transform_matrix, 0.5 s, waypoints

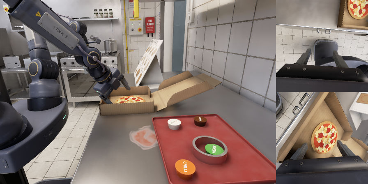R 462 -6 930, 40 41 -82, 57 58 58, 95. L 283 220 1001, 14 -14 -98, -1 -99 14, 71. Base. Camera 511 -633 1170, 4 94 -33, 100 -5 -4
right matrix: -0.713 0.573 0.403 0.462 0.701 0.583 0.411 -0.006 0.000 0.576 -0.818 0.930; gripper: 0.095
left matrix: 0.990 -0.015 0.141 0.283 0.005 -0.990 -0.140 0.220 0.141 0.139 -0.980 1.001; gripper: 0.071
base: 0.000 0.000 0.000

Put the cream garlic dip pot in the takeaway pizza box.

right matrix: -0.741 0.576 0.345 0.490 0.670 0.663 0.333 -0.038 -0.037 0.478 -0.878 0.980; gripper: 0.089
left matrix: 0.990 -0.015 0.141 0.283 0.005 -0.990 -0.139 0.220 0.141 0.138 -0.980 1.001
base: 0.000 0.000 -0.001
